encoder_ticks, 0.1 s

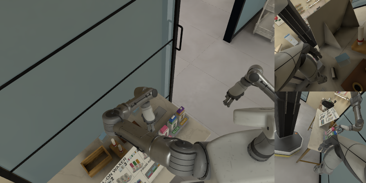R joints 27 37 -23 107 81 -97 -63, 525 -209 211, 2 -3 -100, -36 93 -4, 57, tips 13 14 134, 26 87 136, 7 87 135, -11 43 71. L joints 49 55 -73 90 104 -90 -118, 482 335 122, -6 6 -100, 94 35 -4, 66, tips 12 -10 134, 26 -92 136, 7 -92 135, -11 -43 71. Torso joints 924. Base. Camera -165 361 1438, 57 1 -82, -10 -99 -8
2350,2474,1784,3271,2975,940,1332,57,13,14,134,26,87,136,7,87,135,-11,43,71,2611,2670,1222,3068,3231,1025,703,66,12,-10,134,26,-92,136,7,-92,135,-11,-43,71,924,0,0,2048

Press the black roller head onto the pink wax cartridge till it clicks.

2349,2474,1784,3270,2974,941,1330,57,12,14,134,26,87,135,7,87,135,-11,44,70,2615,2625,1175,3035,3176,1017,632,66,12,-10,134,26,-92,136,7,-92,135,-11,-43,71,925,0,0,2048
